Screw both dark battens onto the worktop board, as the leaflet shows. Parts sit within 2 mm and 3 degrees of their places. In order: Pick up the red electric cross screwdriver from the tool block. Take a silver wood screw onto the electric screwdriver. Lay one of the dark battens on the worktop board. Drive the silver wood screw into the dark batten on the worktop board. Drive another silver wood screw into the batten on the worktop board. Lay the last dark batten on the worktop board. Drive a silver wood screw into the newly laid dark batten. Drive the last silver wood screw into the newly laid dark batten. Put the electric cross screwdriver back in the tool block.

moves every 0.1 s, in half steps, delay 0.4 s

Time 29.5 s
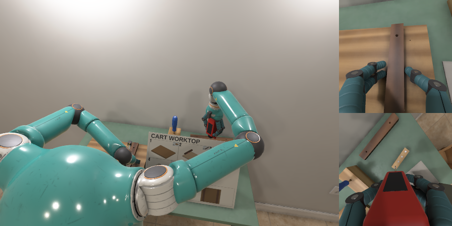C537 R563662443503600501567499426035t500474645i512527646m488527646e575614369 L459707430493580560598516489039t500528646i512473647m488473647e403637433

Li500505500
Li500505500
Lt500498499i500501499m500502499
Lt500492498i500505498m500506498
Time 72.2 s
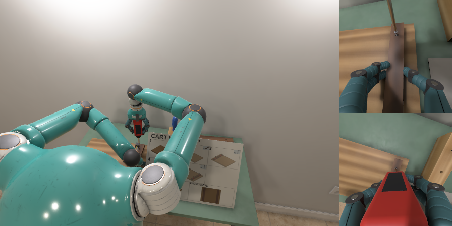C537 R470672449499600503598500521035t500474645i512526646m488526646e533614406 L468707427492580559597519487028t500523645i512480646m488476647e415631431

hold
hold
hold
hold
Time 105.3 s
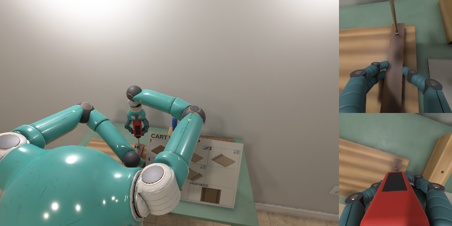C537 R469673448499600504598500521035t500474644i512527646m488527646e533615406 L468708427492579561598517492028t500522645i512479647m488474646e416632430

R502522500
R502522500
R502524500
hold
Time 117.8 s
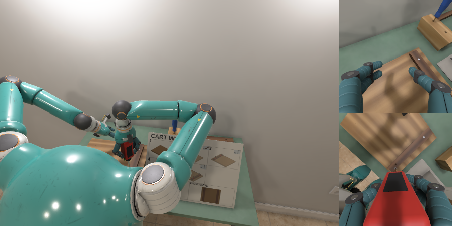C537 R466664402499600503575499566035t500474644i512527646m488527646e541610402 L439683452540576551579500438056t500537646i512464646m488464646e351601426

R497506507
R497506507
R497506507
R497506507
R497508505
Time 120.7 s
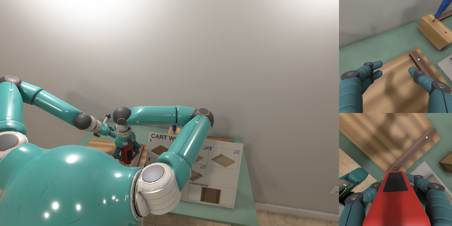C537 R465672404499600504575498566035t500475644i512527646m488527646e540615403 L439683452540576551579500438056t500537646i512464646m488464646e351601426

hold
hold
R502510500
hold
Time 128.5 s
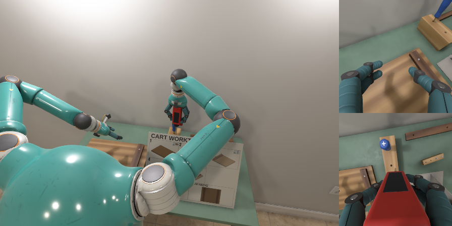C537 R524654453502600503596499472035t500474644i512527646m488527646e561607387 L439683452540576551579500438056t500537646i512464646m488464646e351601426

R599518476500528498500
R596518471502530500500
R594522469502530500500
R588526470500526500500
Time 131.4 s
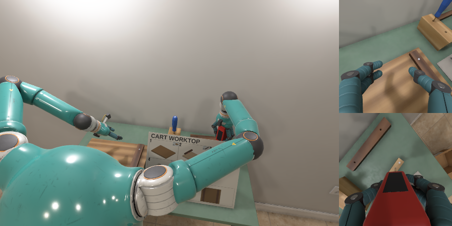C537 R577675445503600501567499426035t500475644i512527646m488527646e575614370 L439683452540576551579500438056t500537646i512464646m488464646e351602426

hold
hold
hold
hold
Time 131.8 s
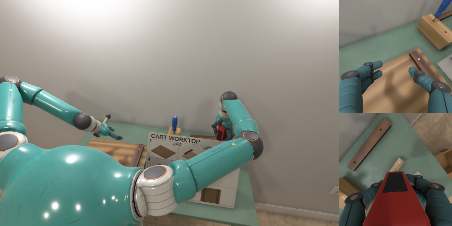C537 R577675445503600501567499426035t500474644i512527646m488527646e574614370 L439683452540576551579500438056t500537646i512464646m488464646e351601426

hold
R502496498 L500484502
R502482498 L500466502
R500470500 L502446500
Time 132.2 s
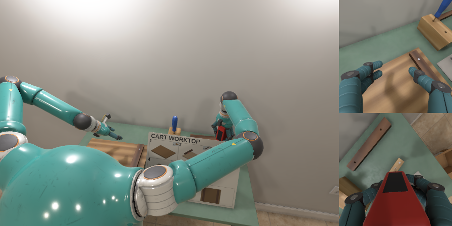C537 R577675445503600501567499426035t500475644i512527646m488527646e574614370 L439683452540576551579500438056t500537646i512464646m488464646e351601426

R500462500 L500434498
R500462500 L498430498e489448476
R500464500 L500436500e491452477
R500468500 L502452500e494464483
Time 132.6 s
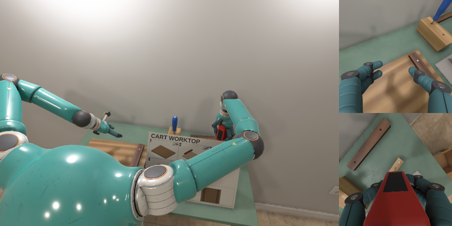C537 R577673445503600500567498426035t500474644i512527646m488527646e575614369 L439678452540576551579500438056t500537646i512464646m488464646e350599425

R500472500 L502470500
R498482500 L500484500
R498494500 L498494500
hold
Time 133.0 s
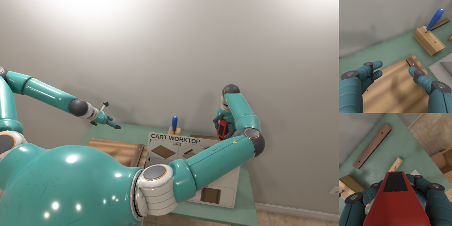C537 R578665445503600501567499426035t500474644i512527646m488527646e574610369 L439662452540576551579500438056t500537646i512464646m488464646e348587419

hold
hold
L500502500
B501499499
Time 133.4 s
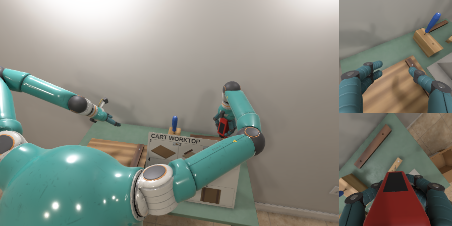C537 R577663445503600501567499426035t500474644i512527646m488527646e574609370 L439660452540576551579500438056t500537646i512464646m488464646e347586418

B502495497
B505490495
B507484492
B510479489
B512475486
B514472484
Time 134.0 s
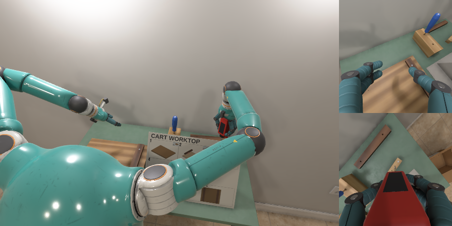C537 R578662444503600501567498426035t500474644i512527646m488527646e575609369 L440660452540576551578500438056t500537646i512464646m488464646e349586419

B515469483
B515466482
B516464481
B517463480
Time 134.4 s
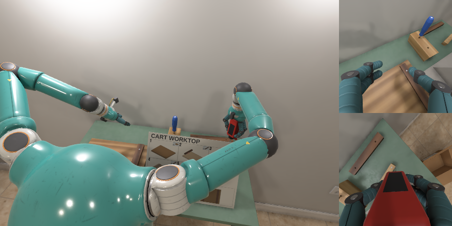C537 R591662442503600501564499423035t500474644i512527646m488527646e585609367 L454660454542576550576500435056t500537646i512464646m488464646e361586424

B517463480
B516464481
B516466482
B515469483
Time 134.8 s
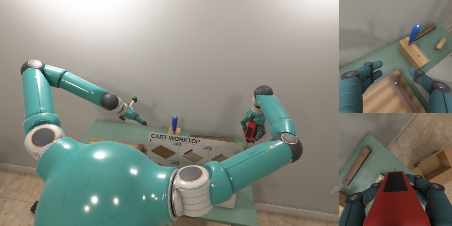C537 R613663437503600500560499420035t500474644i512527646m488527646e603609363 L476660457544576547573500431056t500537646i512464646m488464646e381586432

B513472484
B511476487
B509480489
B507485492
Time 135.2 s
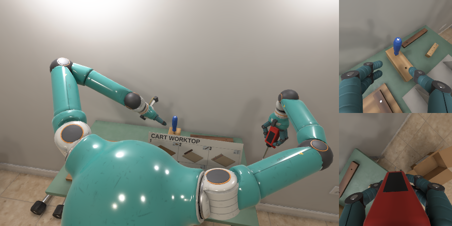C537 R638663430503600500555499416035t500474644i512527646m488527646e625609355 L503660458547576544568500427056t500537646i512464646m488464646e409586440

B505490494
B503495497
hold
hold
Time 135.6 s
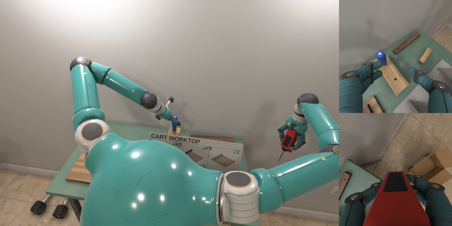C537 R652663425503600500552499414035t500474644i512527646m488527646e634609352 L518660458549576542565500424056t500537646i512464646m488464646e421586443

hold
hold
hold
L516508497501506502500t500499500i500501500
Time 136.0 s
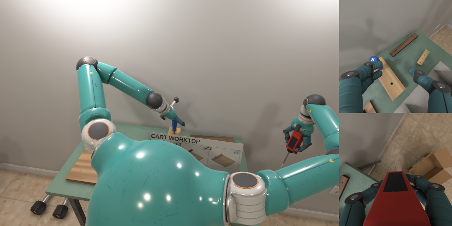C537 R656663424503600500551499414035t500474644i512527646m488527646e637609351 L522660459549576542565500424056t500537646i512464646m488464646e425586444

L534518493502512504500t500494499i500504500m500504500
L555528491501518506500t500498500i500501500m500502500
L570536495501524508500t500494499i500504500m500505500
L579544504503530507500t500501500i500499500m500501500e581512521
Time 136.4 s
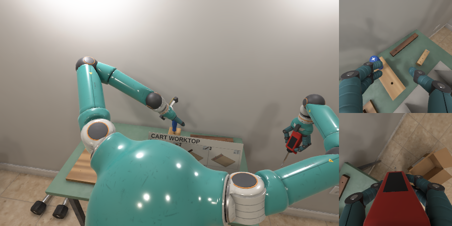C537 R655663424503600500551499414035t500474644i512527646m488527646e637609351 L522660458549576542564500423056t500537646i512464646m488464646e426586445

L579550515504532509500i500499500
L578548527504530509500m500499500
L574550537503530507500
L567550547505530506500
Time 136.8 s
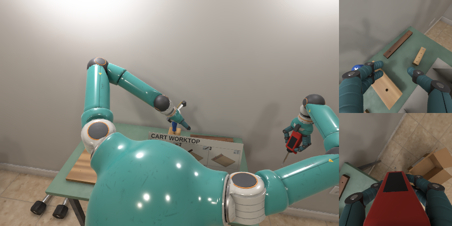C537 R655663424503600500551499414035t500474644i512527646m488527646e637609351 L535667457551578535551504414049t500532645i512467646m488467646e441589450

L563550553505530506500
L564548555505528506500
L565548557507528506500
L563548557510530507500
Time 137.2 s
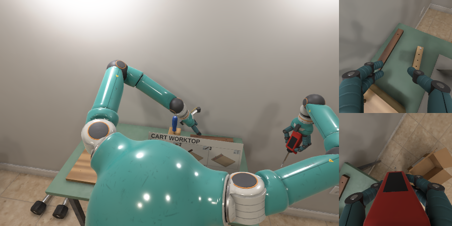C537 R655663424503600500551498414035t500474644i512527646m488527646e637609351 L552678464553581525530510405051t500534645i512466646m488467646e459593452

L559548555509528505500
L548552544506522504500
L534554531505516502500
L516546517
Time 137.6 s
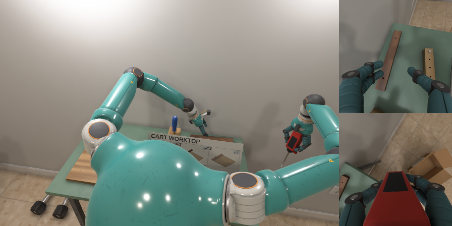C537 R656663424503600500551499414035t500474644i512527646m488527646e637609351 L566689475553583517508515401051t500534645i512466646m488467646e473606452

L505536506502504499500
L501520502
hold
hold
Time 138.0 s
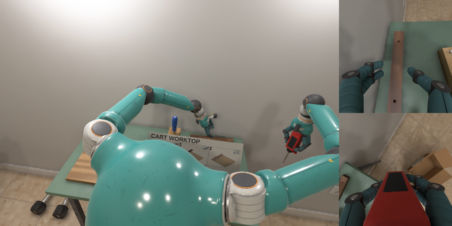C537 R655663424503600500551499414035t500474644i512527646m488527646e637609351 L575701484552584512493518402051t500534645i512466646m488467646e481624450

hold
hold
hold
L499496503
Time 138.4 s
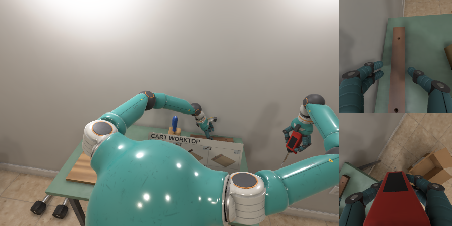C537 R655663424503600500551499414035t500474644i512527646m488527646e637609351 L576705484553584512492519402051t500534645i512466646m488467646e482626449

hold
hold
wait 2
L501504497501500502500
L503508497
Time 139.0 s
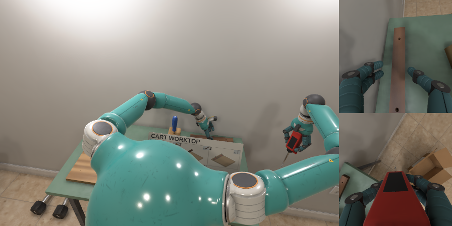C537 R655663424503600500551499414035t500474644i512527646m488527646e637609351 L575704484553584512492519402051t500534645i512466646m488467646e482626449

L503510497
L503510497502500499500
L503510497503500501500
L503510497
L501510497
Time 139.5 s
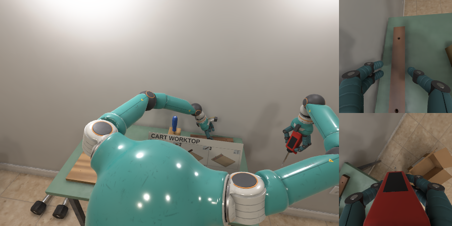C537 R655663424503600500551499414035t500474644i512527646m488527646e637609351 L576705484552584512492519402051t500534645i512466646m488467646e482626449

L500510500
L498510501
L500510500
Rt500534485i500471489 L500510500
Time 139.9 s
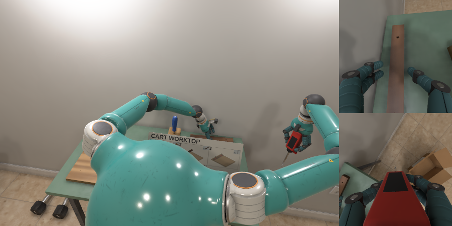C537 R655663424503600500551499414035t500474644i512527646m488527646e637609351 L576708483552585513492520402051t500534645i512466646m488467646e484628448

L499510498
L499510498
L500510500
L501510502
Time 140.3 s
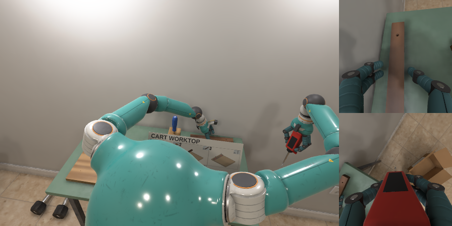C537 R655663424503600500551499414035t500474644i512527646m488527646e637609351 L576710484552585513492520402051t500534645i512466646m488467646e484630448

L500500500
Lt500501501
hold
hold
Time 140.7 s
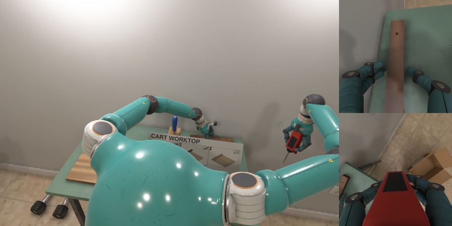C537 R655662423503600500551499414035t500474645i512526646m488527646e637609351 L576711483552584513492520402051t500534645i512466646m488467646e484631447

hold
hold
Lt500495500i500505500m500505500
hold
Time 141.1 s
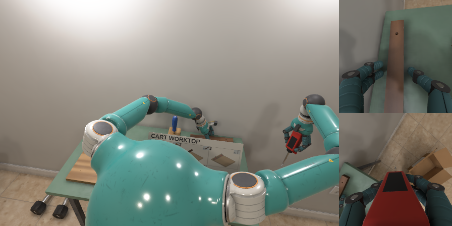C537 R655663424503600500551499414035t500474645i512526646m488527646e637609351 L576711483552585513492520402052t500535646i512466646m488467646e484630447

Lt500495500i500505500
Lt500495500i500505500m500505500
Lt500495500i500505500m500505500
Lt500495500i500505500m500505500
Lt500495500i500505500m500505500
Lt500499500i500505500m500505500
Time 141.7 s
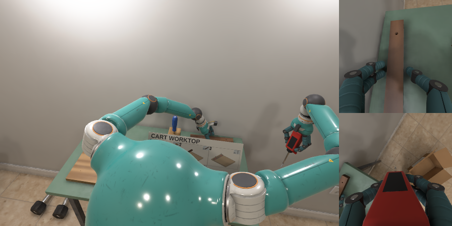C537 R655663424503600500551499414035t500474645i512526646m488527646e637609351 L576711483552585513492520402043t500530646i512470647m488471646e484631447

Li500505500m500499500
Li500505500m500499500
Li500505500
Li500505500
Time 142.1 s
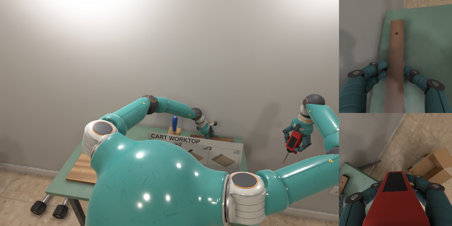C537 R655663424503600500551499414035t500474645i512526646m488527646e637609351 L576711483552585513492520402033t500525646i512476646m488475647e484631447

L498500501t500493498i500503499m500505499
Lt500488496i500507497m500509497
Lt500483494i500511495m500512496
hold
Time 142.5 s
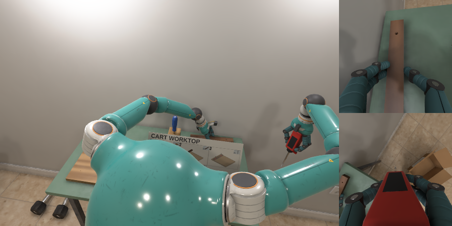C537 R655663424503600500551499414035t500474645i512526646m488527646e637609351 L576711483552585513492520402032t500526646i512481647m488474647e484630447

Lt500485495i500513495
hold
hold
R509498485 L500478500
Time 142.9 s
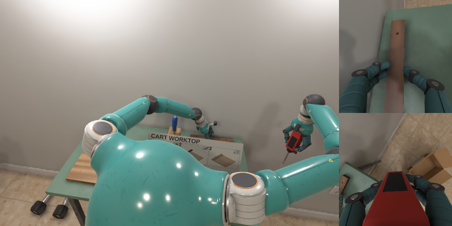C537 R655663424503600500551499414035t500474645i512526646m488527646e637609351 L576711483552585513492520402029t500524645i512481647m488476646e484631447

R518498468 L499454498
R528496446 L497426493
R534498434 L493412484
R537498431 L491400480
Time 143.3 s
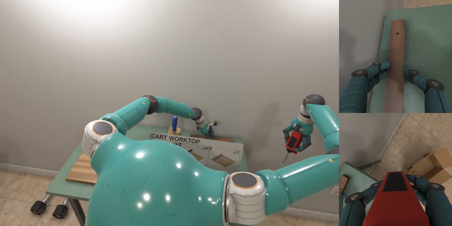C537 R656663423503600500551499414035t500474645i512526646m488527646e637609350 L576711483552585513492520402029t500524645i512481647m488476646e484629448

R535498436 L489400476
R526498451 L487400475
R518498468 L489398474e474422496
R510498483 L489398474
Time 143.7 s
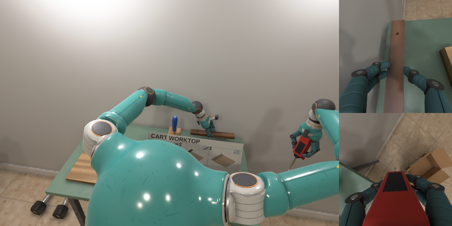C537 R661663413503600500551499414035t500474645i512526646m488527646e639608341 L576697482552584513492520402029t500524645i512481647m488476646e480619450

L489398474
L488404477
L490412478
L492430482
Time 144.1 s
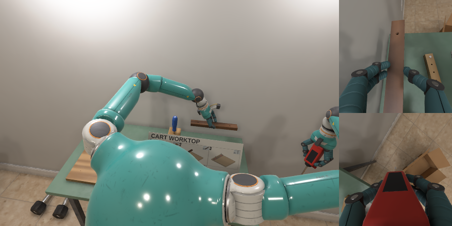C537 R667663403503600500551499414035t500474645i512526646m488527646e640606332 L573675477552584513492520402029t500524645i512481647m488476646e474602451

L495452489
L498476495
hold
Rt500534484m500473491
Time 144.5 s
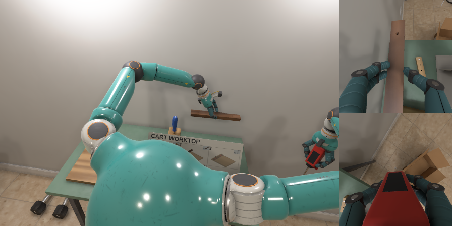C537 R668663402503600500551499414035t500474645i512526646m488527646e640606331 L571654471552584513492520402029t500524645i512481647m488476646e469589449

hold
hold
hold
R499496498
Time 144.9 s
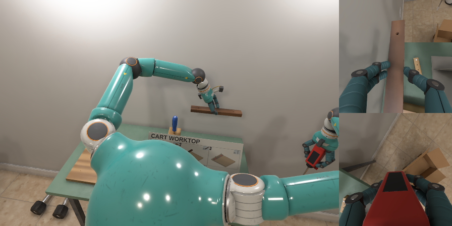C537 R668663402503600500551499414035t500474645i512526646m488527646e640606331 L570648470552584513492520402029t500524645i512481647m488476646e467586448

L502500499
hold
hold
hold
B500501502
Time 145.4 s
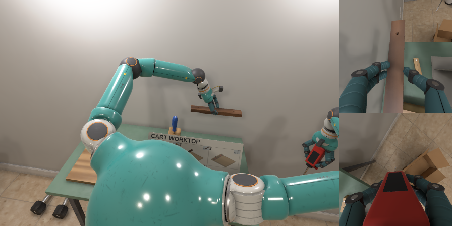C537 R668663402503600500551499414035t500474645i512526646m488527646e640606331 L570648470552584513492520402029t500524645i512481647m488476646e467586448

B498505508
B497510517
B495515526
B493520534
B491525542
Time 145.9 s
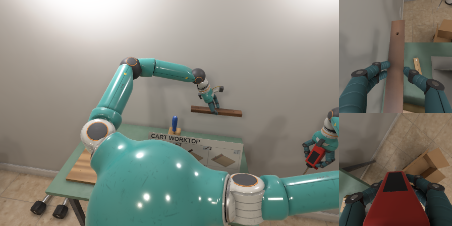C537 R667663402503600500551499414035t500474645i512526646m488527646e639606333 L570648470552585513492520402029t500524645i512481647m488476646e466586448

B490528548
B489531553
B488533557
B487535561
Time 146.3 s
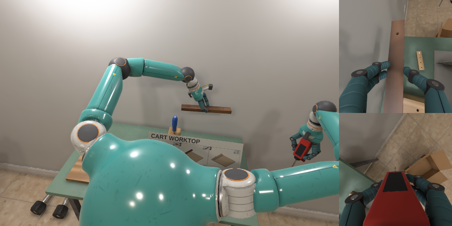C537 R654663417503600500558499419035t500474645i512526646m488527646e631606347 L551648476550585518501520402029t500524645i512481647m488476646e447586444

B486536562
B486536562
R500496498 B487535560
B488533558
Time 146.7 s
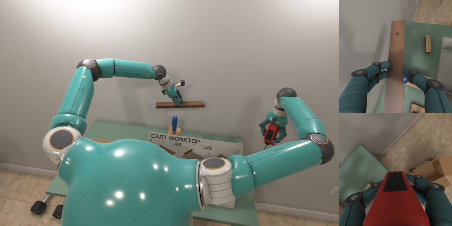C537 R629663439503600501569499428035t500474645i512526646m488527646e618606364 L518648482547584525515520403029t500524645i512481647m488476646e423586437

B488531554
B489528549
B491525542
B493520535
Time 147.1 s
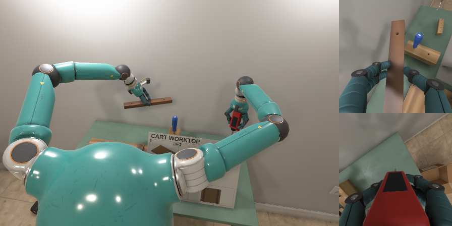C537 R591662461503600501582498442035t500474645i512526646m488527646e595606385 L474648483542584533533520408029t500524645i512481647m488476646e390586421

L502500500500500502500 B495516528
B496511519
B498506510
hold
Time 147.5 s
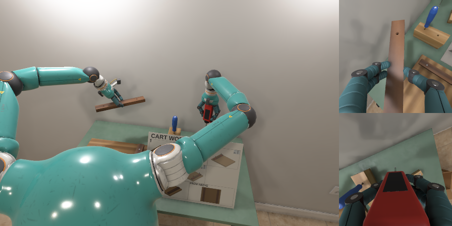C537 R558662473503600502589498455035t500474645i512526646m488527646e574606399 L440648477537584539546520414029t500524645i512481647m488476646e366586403

hold
hold
hold
hold
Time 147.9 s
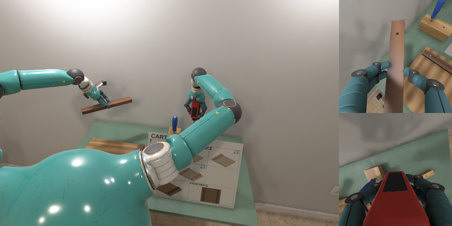C537 R544662477503600502592498461035t500474645i512526646m488527646e564606404 L426648473534585541551520417029t500524645i512481647m488476646e357586395

hold
L500500500
hold
hold
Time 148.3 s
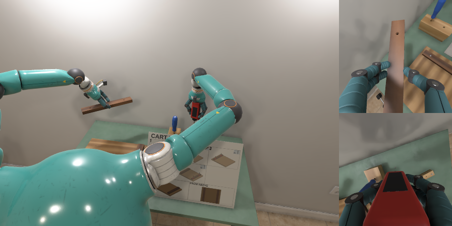C537 R545662477502600502592499461035t500474645i512526646m488527646e565606404 L426648474534585541551520417029t500524645i512481647m488476646e357586395

hold
L497514487500492500500
L493530474500484500500
L488546461500476500500
L484558451500468500500
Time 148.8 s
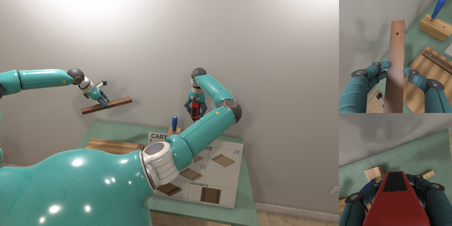C537 R545662477502600502592499461035t500474645i512526646m488527646e565606404 L426648474534585541551520417029t500524645i512481647m488476646e357586395

L484568443500464500500
L484568441500462502500
L484570443500462502500
L483570445500462500500
